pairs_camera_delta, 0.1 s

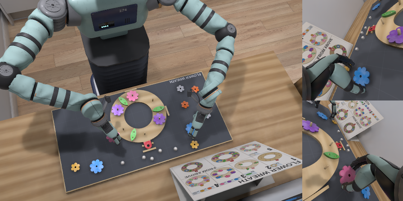R -160 150 1073, -5 41 91, 66 70 -28, 46, tips 12 10 105, 20 68 105, 5 68 105. L 189 122 1138, -5 41 91, 28 -87 40, 63, tips 12 -1 105, 20 -77 105, 5 -78 105. Base. Camera 1128, 5 -41 -91

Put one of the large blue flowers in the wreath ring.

R: position x=+47 y=-7 z=+5 rotation rx=-0.1 ry=+0.2 rz=+0.5 grip=-15 thumb thumb_x=+1 thumb_y=+17 thumb_z=-2 index index_x=-1 index_y=-9 index_z=-1 middle middle_x=+0 middle_y=-8 middle_z=-2 | L: position x=+0 y=+0 z=+0 rotation rx=+0.0 ry=+0.0 rz=+0.0 grip=+1 thumb thumb_x=+0 thumb_y=+0 thumb_z=+0 index index_x=+0 index_y=+0 index_z=+0 middle middle_x=+0 middle_y=+0 middle_z=+0 | base forward=+0 left=+0 turn_left=+0.0
